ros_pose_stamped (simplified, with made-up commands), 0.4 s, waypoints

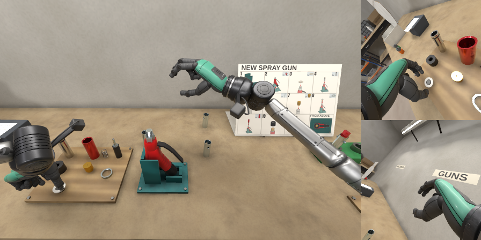R 648 3 1011, 42 76 -49, 25 43 87, 45, tips 15 17 124, 23 77 125, 6 77 125, -10 40 66, -22 39 59. L 454 363 798, -1 1 -100, -34 -94 -1, 46, tips 14 -16 124, 24 -77 125, 6 -77 125, -10 -40 66, -21 -39 59. Base. Head 0 22. Camera 204 0 1204, 80 0 -60, 0 -100 0
right_pose: {position: {x: 0.6476, y: 0.0031, z: 1.0114}, orientation: {x: 0.219, y: 0.836, z: 0.489, w: 0.120}}
right_gripper: {position: 0.0452}
right_thumb: {thumb_x: 0.0152, thumb_y: 0.0168, thumb_z: 0.1239}
right_index: {index_x: 0.0234, index_y: 0.0771, index_z: 0.1251}
right_middle: {middle_x: 0.0060, middle_y: 0.0769, middle_z: 0.1250}
right_ring: {ring_x: -0.0102, ring_y: 0.0400, ring_z: 0.0657}
right_little: {little_x: -0.0217, little_y: 0.0393, little_z: 0.0594}
left_pose: {position: {x: 0.4536, y: 0.3629, z: 0.7982}, orientation: {x: -0.985, y: 0.175, z: 0.004, w: 0.004}}
left_gripper: {position: 0.0459}
left_thumb: {thumb_x: 0.0145, thumb_y: -0.0160, thumb_z: 0.1238}
left_index: {index_x: 0.0235, index_y: -0.0769, index_z: 0.1254}
left_middle: {middle_x: 0.0059, middle_y: -0.0768, middle_z: 0.1253}
left_ring: {ring_x: -0.0102, ring_y: -0.0401, ring_z: 0.0657}
left_little: {little_x: -0.0212, little_y: -0.0392, little_z: 0.0592}
base: {forward: 0.0000, left: 0.0000, turn_left: 0.000}
head: {pan: 0.000, tilt: 0.389}

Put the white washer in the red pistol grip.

right_pose: {position: {x: 0.6475, y: 0.0029, z: 1.0112}, orientation: {x: 0.219, y: 0.836, z: 0.489, w: 0.120}}
right_gripper: {position: 0.0456}
right_thumb: {thumb_x: 0.0153, thumb_y: 0.0165, thumb_z: 0.1240}
right_index: {index_x: 0.0238, index_y: 0.0770, index_z: 0.1252}
right_middle: {middle_x: 0.0060, middle_y: 0.0773, middle_z: 0.1251}
right_ring: {ring_x: -0.0103, ring_y: 0.0400, ring_z: 0.0663}
right_little: {little_x: -0.0207, little_y: 0.0388, little_z: 0.0596}
left_pose: {position: {x: 0.4591, y: 0.3603, z: 0.7640}, orientation: {x: -0.985, y: 0.175, z: 0.003, w: 0.004}}
left_gripper: {position: 0.0456}
left_thumb: {thumb_x: 0.0145, thumb_y: -0.0161, thumb_z: 0.1238}
left_index: {index_x: 0.0244, index_y: -0.0761, index_z: 0.1253}
left_middle: {middle_x: 0.0059, middle_y: -0.0775, middle_z: 0.1253}
left_ring: {ring_x: -0.0102, ring_y: -0.0401, ring_z: 0.0658}
left_little: {little_x: -0.0209, little_y: -0.0393, little_z: 0.0591}
base: {forward: -0.0002, left: 0.0001, turn_left: 0.000}
